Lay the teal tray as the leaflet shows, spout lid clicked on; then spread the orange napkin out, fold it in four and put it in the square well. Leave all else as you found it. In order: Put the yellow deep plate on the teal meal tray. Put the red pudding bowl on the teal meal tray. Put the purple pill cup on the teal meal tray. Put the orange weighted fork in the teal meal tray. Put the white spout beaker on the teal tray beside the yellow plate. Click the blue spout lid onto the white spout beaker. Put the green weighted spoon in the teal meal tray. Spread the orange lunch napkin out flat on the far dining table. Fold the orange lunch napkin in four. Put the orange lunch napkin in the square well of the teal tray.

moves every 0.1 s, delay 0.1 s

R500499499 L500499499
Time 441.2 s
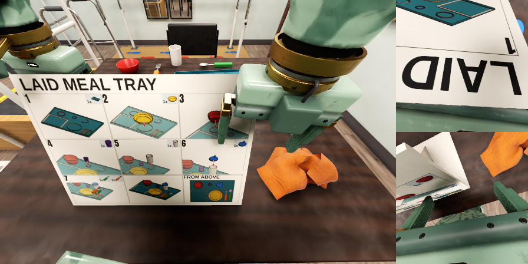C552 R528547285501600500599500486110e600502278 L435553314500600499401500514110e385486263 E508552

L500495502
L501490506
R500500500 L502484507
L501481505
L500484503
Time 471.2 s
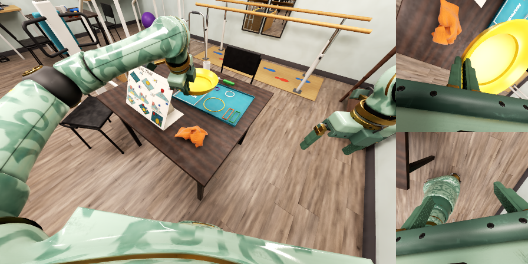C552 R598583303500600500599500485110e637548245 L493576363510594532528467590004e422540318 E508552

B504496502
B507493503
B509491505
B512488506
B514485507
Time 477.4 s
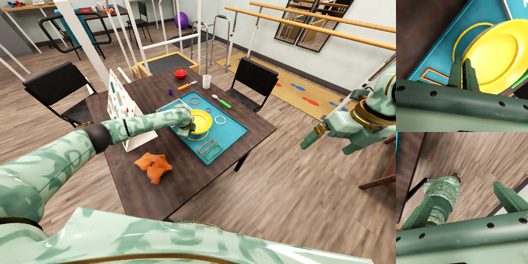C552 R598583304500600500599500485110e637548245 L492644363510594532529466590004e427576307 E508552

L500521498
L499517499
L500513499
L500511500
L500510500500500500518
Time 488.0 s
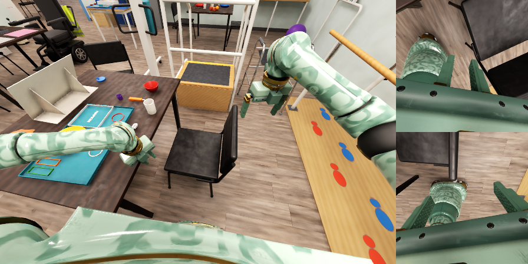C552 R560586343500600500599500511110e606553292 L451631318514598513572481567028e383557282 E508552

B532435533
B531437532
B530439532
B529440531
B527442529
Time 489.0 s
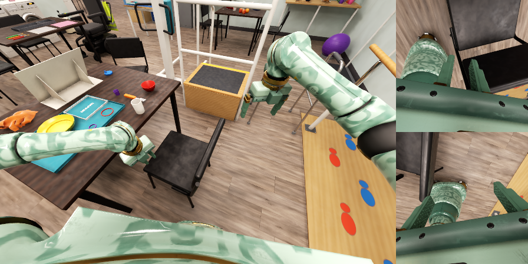C552 R560586343500600500599500511110e604553290 L451631317514598513572481567028e381557282 E508552

B518462519
B516466517
B514470515
B512474513
B510479511
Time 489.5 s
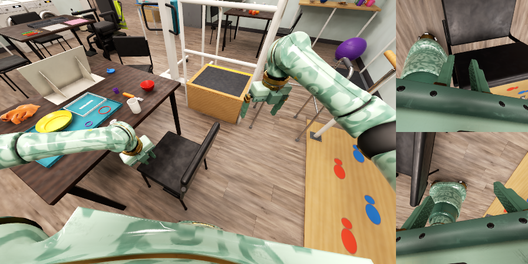C552 R559586343500600500599500511110e604553290 L451631317514598513572481567028e380557282 E508552

B508483509
B506487506
B503492504
hold
hold
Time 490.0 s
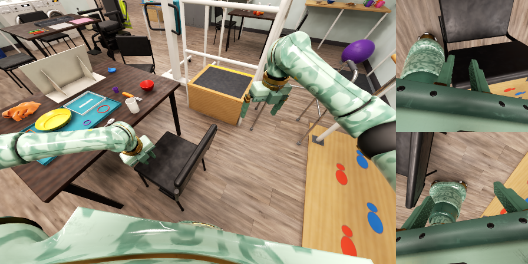C552 R559586343500600500599500511110e602553289 L451631317514598513572481567028e379557282 E508552

hold
hold
hold
hold
hold
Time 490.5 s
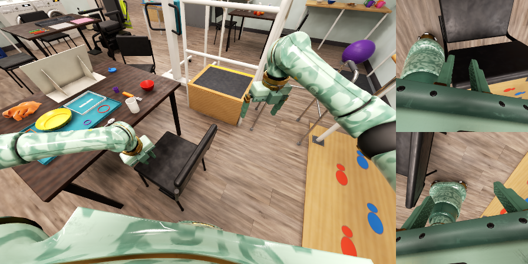C552 R559586343500600500599500511110e603553289 L451631317514598513572481567028e379557282 E508552

hold
B501499501
B502497502
B503495504
B504494506
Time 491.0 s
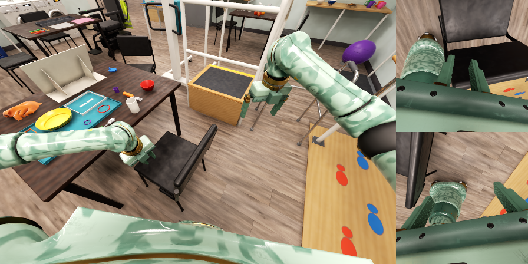C552 R560586343500600500599500511110e603553289 L451631317514598513572481567028e380557282 E508552

B506492508
B508489510
B509487512
B511485514
B512483515
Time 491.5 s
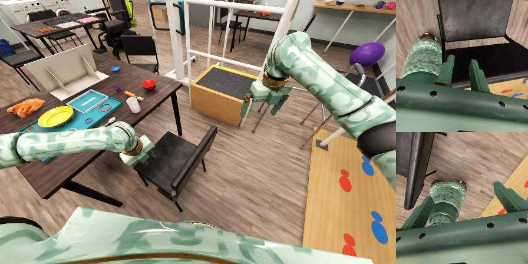C552 R560586343500600500599500511110e603553289 L451631318514598513572481567028e379557282 E508552

B513481517
B514480519
B516478521
B518477522
B519474524
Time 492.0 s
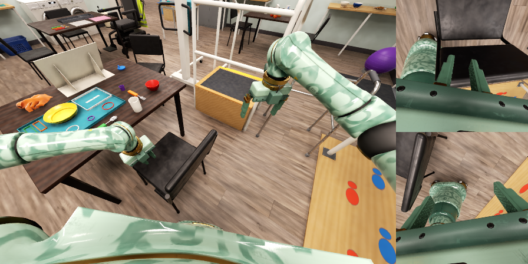C552 R560586343500600500599500511110e603553289 L451631318514598513572481567028e380557283 E508552

B520473525
B521471527
B522470528
B523468530
B525467531
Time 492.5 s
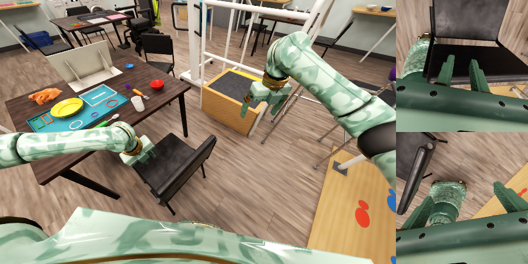C552 R560586343500600500599500511110e603553289 L451631318514598513572481567028e380557282 E508552

B526466532
B527464534
B527463535
B528462535
B529461536
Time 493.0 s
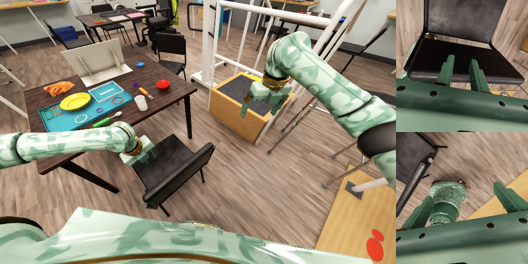C552 R560586343500600500599500511110e603553289 L451631318514598513572481567028e380557283 E508552

B530460538
B530459539
B531458539
B532458539
B532458540
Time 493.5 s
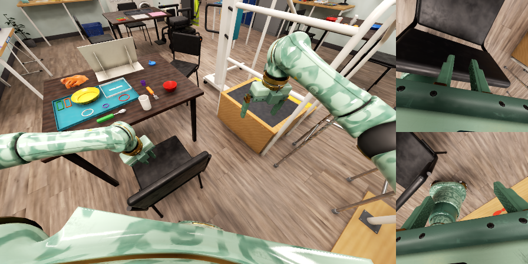C552 R559586343500600500599500511110e603553289 L451631318514598513572481567028e379557283 E508552

B533457541
B533457541
B533455542
B533456542
B534455542
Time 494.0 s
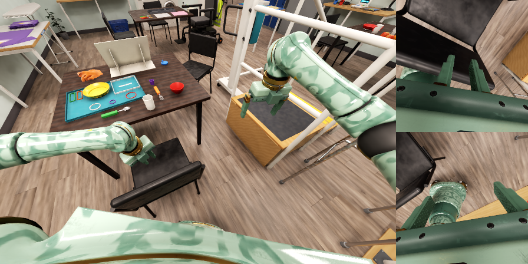C552 R560586343500600500599500511110e603553289 L451631318514598513572481567028e380557283 E508552

B534456541
B533455542
B533456542
B534455542
B533457541
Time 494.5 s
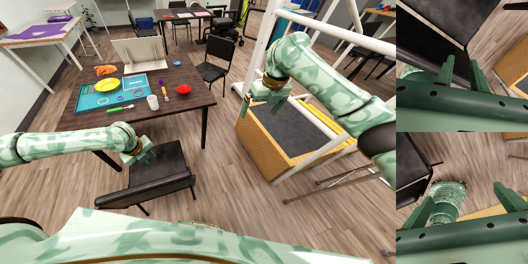C552 R559586343500600500599500511110e601553287 L451631318514598513572481567028e378557283 E508552

B533456542
B532457541
B532457540
B531459539
B531458539
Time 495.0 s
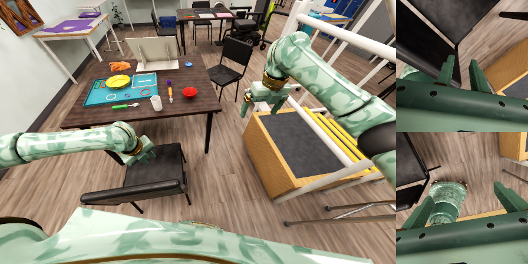C552 R560586343500600500599500511110e603553289 L451631318514598513572481567028e380557283 E508552

B530460537
B530461537
B529462536
B528463535
B527464534
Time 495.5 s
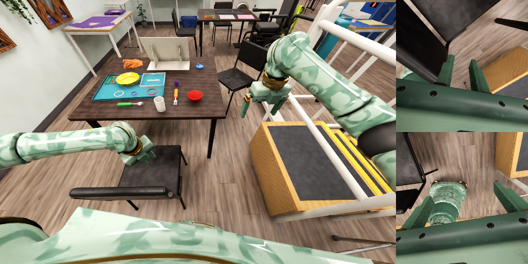C552 R560586343500600500599500511110e603553289 L451631317514598513572481567028e380557282 E508552

B525465533
B525466532
B524467530
B523469529
B522470528
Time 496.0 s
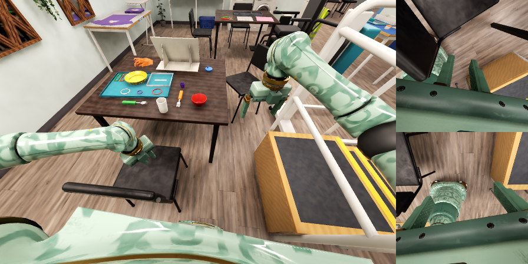C552 R560586343500600500599500511110e603553289 L451631317514598513572481567028e379557282 E508552

B521472526
B519473525
B518475523
B517477522
B515479519
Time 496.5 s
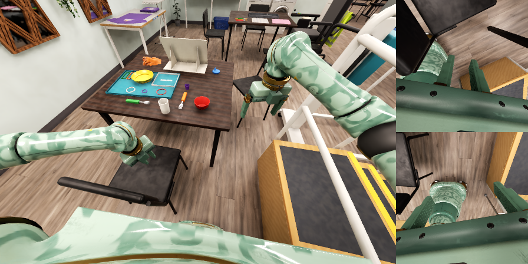C552 R559586343500600500599500511110e602553289 L451631318514598513572481567028e379557282 E508552

B514481518
B513483516
B511484515
B509486513
B508488511
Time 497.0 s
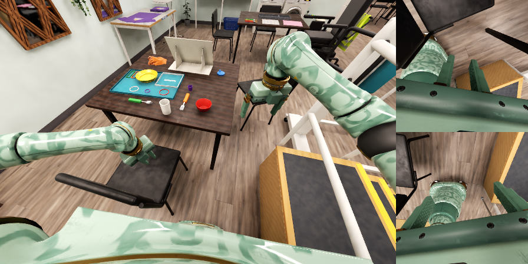C552 R559586343500600500599500511110e603553289 L451631317514598513572481567028e379557282 E508552

B507491508
B506492507
B504494505
B503496504
hold
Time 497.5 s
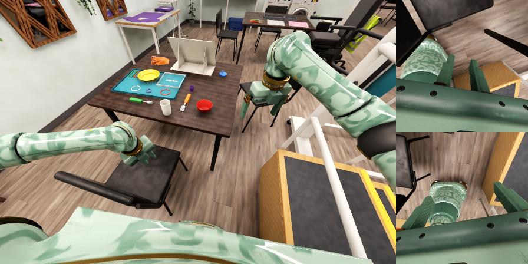C552 R559586343500600500599500511110e602553289 L451631317514598513572481567028e379557282 E508552

hold
hold
hold
hold
hold
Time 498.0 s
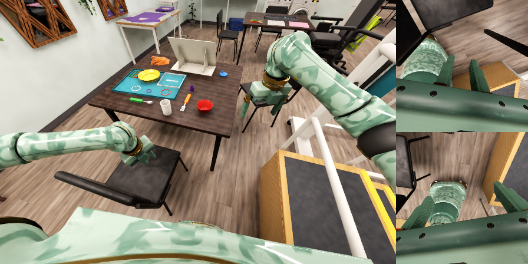C552 R560586343500600500599500511110e603553289 L451631318514598513572481567028e379557282 E508552

B502500500
B505499500
B508499499
B511498499
B513498498
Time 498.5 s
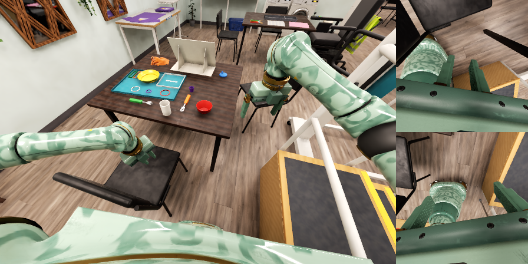C552 R560586343500600500599500511110e603553289 L451631318514598513572481567028e379557282 E508552

B515497498
B518497498
B520497498
B522497498
B524497497
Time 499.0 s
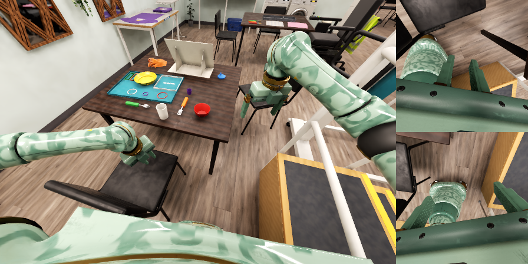C552 R560586343500600500599500511110e603553289 L451631317514598513572481567028e380557282 E508552

B526496497
B527496497
B528495497
B529495497
B530495497
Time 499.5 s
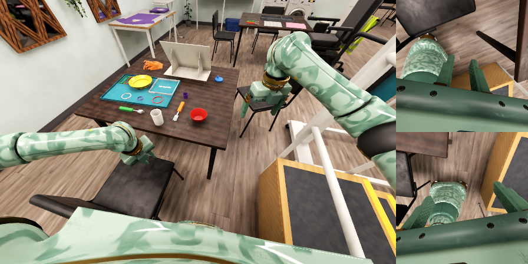C552 R560586343500600500599500511110e603553289 L451631318514598513572481567028e380557282 E508552

B530496497
B530496497
B530495497
B530495497
B529495497
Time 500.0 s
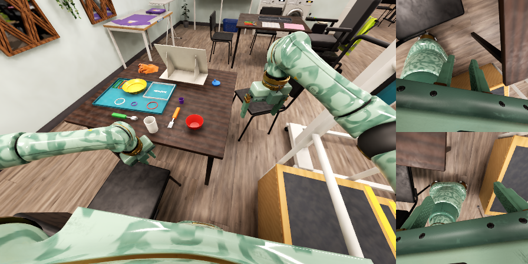C552 R560586343500600500599500511110e602553288 L451631317514598513572481567028e379557281 E508552

B529496497
B528496497
B526496497
B524496497
B522496497
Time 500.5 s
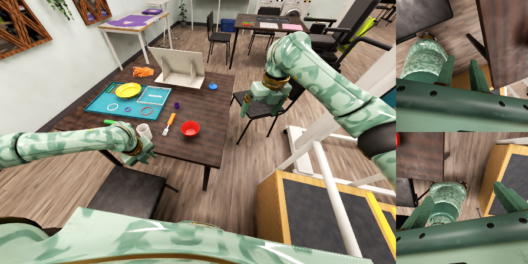C552 R560586343500600500599500511110e603553289 L451631317514598513572481567028e379557282 E508552

B520497498
B518497498
B516498498
B514498498
B511498499
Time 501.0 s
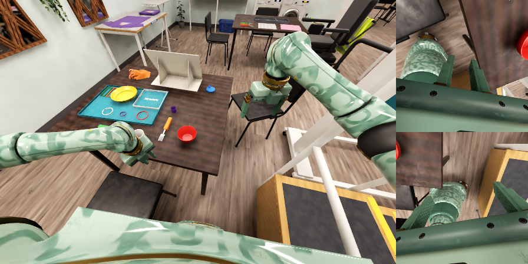C552 R560586343500600500599500511110e602553288 L451631317514598513572481567028e379557282 E508552

B508498499
B506499500
hold
B502502496
B505506488
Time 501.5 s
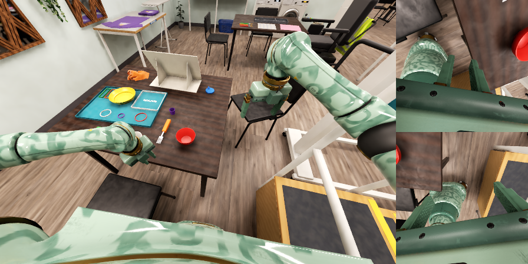C552 R559586343500600500599500511110e603553289 L451631317514598513572481567028e380557282 E508552

B511512477
B517517467
B522522457
B525525451
B526526447
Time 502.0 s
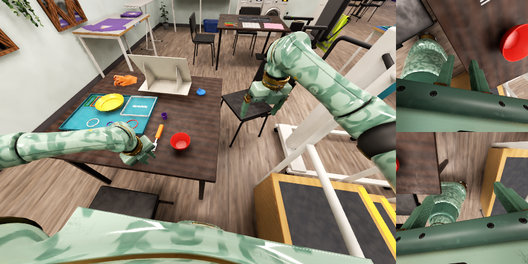C552 R560586343500600500599500511110e603553289 L451631317514598513572481567028e380557279 E508552

B527527445
B527527446
B525525451
B523522456
B518517464
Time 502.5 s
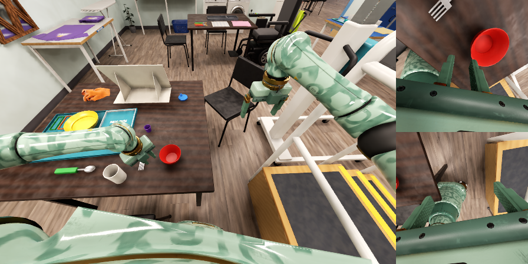C552 R560586343500600500599500511110e603553289 L451631317514598513572481567028e380557282 E508552

B513513474
B507508485
hold
hold
hold
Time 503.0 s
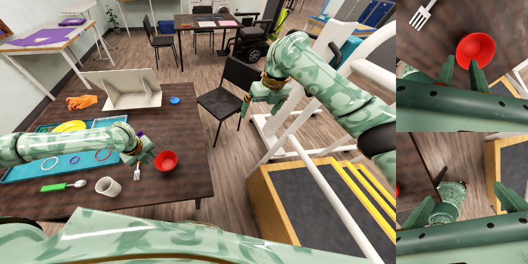C552 R560586343500600500599500511110e603553289 L451631318514598513572481567028e380557282 E508552

hold
hold
hold
hold
L500507499
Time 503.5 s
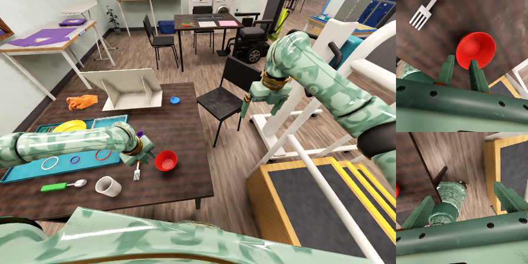C552 R560586343500600500599500511110e603553289 L451631318514598513572481567028e380557282 E508552

L500514499
L501518498
L501517498
L500510498
hold
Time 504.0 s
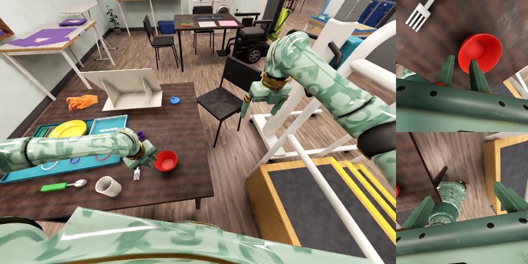C552 R560586343500600500599500511110e603553289 L451638317514598513572481567028e381561282 E508552

L500500500
hold
L500501499
L502508498
L504517497
L505522498
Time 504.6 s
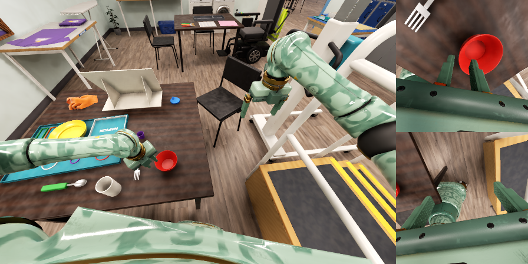C552 R560586343500600500599500511110e603553289 L452641316514598513572481567028e382563283 E508552

L505522499
L504520500
L503519501
L502518502
L502517502
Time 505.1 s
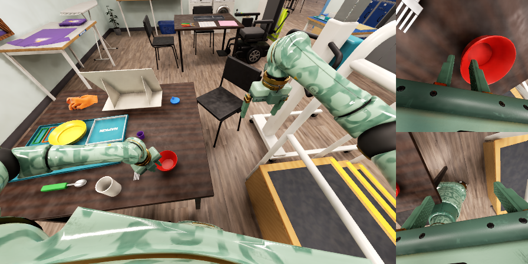C552 R560586343500600500599500511110e603553289 L454652316514598513572481567028e386569283 E508552

L502510502
L501503500
hold
hold
L500499500500500500472
hold
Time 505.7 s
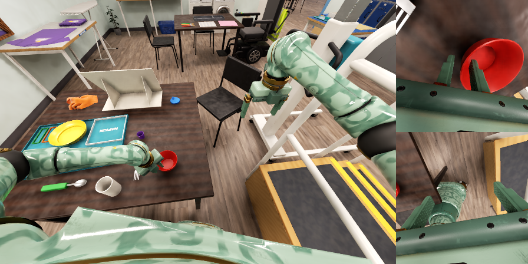C552 R560586343500600500599500511110e603553289 L454655317514598513572481567028e387570284 E508552

hold
hold
L499501499
hold
hold
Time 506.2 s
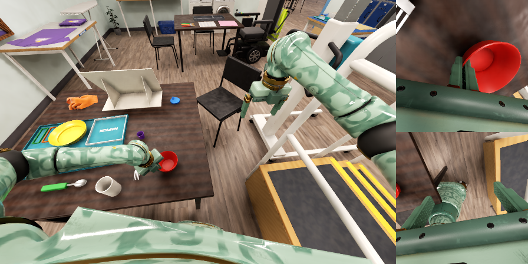C552 R560586343500600500599500511110e603553289 L455655317514598513572480567003e387570283 E508552

L499488499
L495476500499498501500
L480474505499488500500
L463482508499477500500
L450489510499470500500
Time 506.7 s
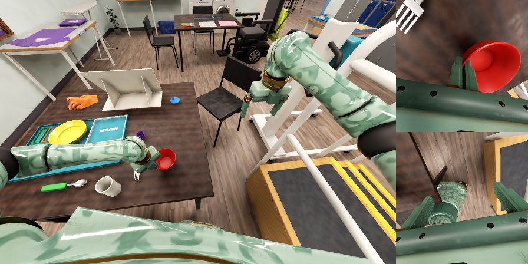C552 R559586343500600500599500511110e603553289 L451648318513598513568482571003e383566282 E508552

L445493511499468500500
L443494512499467500500
L443495512499467500500
L443495512499466499500
L444495511499467499500
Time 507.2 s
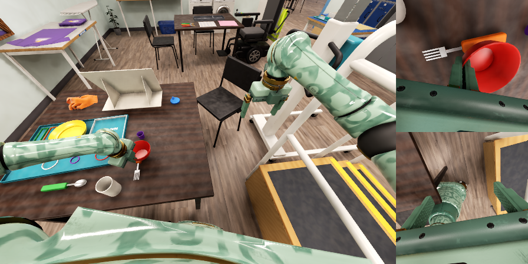C552 R560586343500600500599500511110e603553289 L423644324504599516518484597003e374554273 E508552

L443495511500467500500
L443495511500467500500
L444494511499466499500
L446494510499468499500
L453495509500472499500
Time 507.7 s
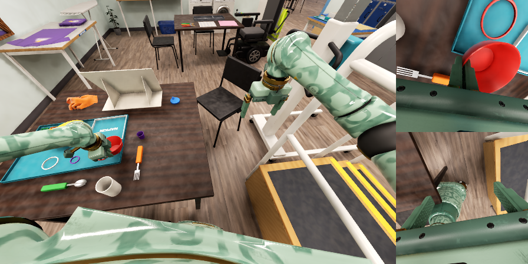C552 R560586343500600500599500511110e603553289 L391642331495599513453486587003e370547268 E508552

L463496507500478500500
L480498504500488500500
L493499501
hold
hold
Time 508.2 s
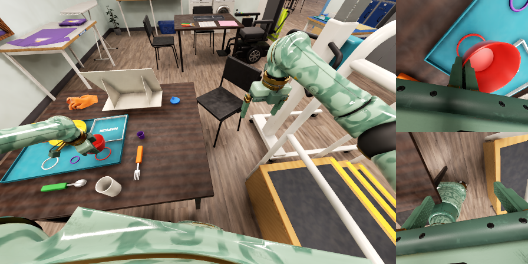C552 R560586343500600500599500511110e603553289 L378641333493599512432487572003e370546268 E508552

hold
hold
L500500499
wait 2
L501499500500499500500
hold
L501501500
L500509500502501501500
